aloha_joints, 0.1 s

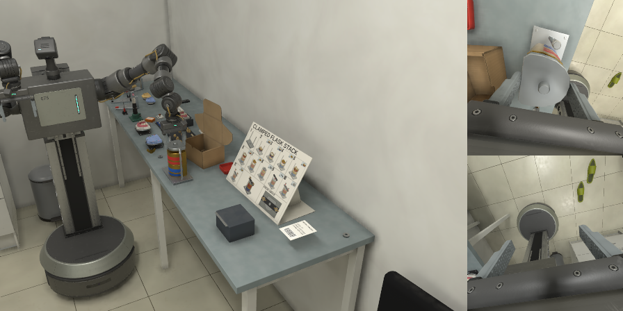R joints 142 31 -89 126 -84 53 -171, 342 -181 350, 0 0 -100, 0 -100 0, 110. L joints -48 142 34 90 -64 32 -47, 549 428 166, 0 0 -100, 0 -100 0, 77. Torso joints 699. Base. Camera 2267 -134 1039, -79 40 -46, 45 89 -1
[-0.830, 2.470, 0.597, 1.578, -1.112, 0.554, -0.812, 0.70, 2.485, 0.532, -1.551, 2.196, -1.462, 0.919, -2.985, 1.00, 0.699, 0.000, 0.000, 0.000]

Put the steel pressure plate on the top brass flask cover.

[-0.847, 2.462, 0.597, 1.593, -1.094, 0.532, -0.806, 0.56, 2.486, 0.534, -1.549, 2.199, -1.461, 0.919, -2.983, 1.00, 0.699, 0.000, 0.000, 0.000]
